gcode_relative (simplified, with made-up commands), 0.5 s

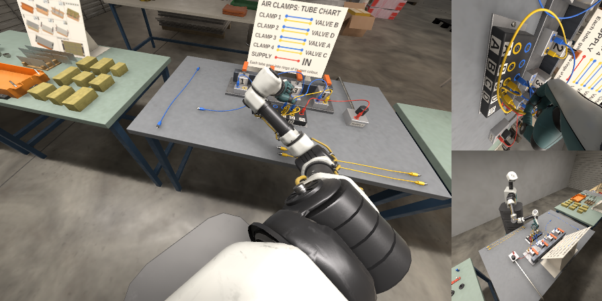R 347 -628 112, -63 -67 -39, 78 -52 -36, 0, tips 17 41 104, 20 49 107, 6 45 63, -10 43 56, -22 42 51. Base. Camera 101 -51 504, 44 -38 -82, -59 -80 6

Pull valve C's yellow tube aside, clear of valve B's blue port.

G91 G1 X-19.8 Y16.9 Z-38.7
